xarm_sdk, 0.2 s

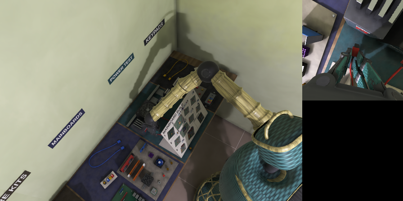R 695 161 52, -2 0 -100, 45 -89 -1, 16. Base. Camera 122 444 1513, 47 -25 -85, -63 -77 -11
arm.set_servo_cartesian([694.8, 160.5, 51.7, -179.6, 0.8, 26.8])
arm.set_gripper_position(119)
base.move(0.0, 0.0, 0.0)

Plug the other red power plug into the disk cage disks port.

arm.set_servo_cartesian([700.7, 164.0, 53.4, -179.9, 0.5, 18.4])
arm.set_gripper_position(0)
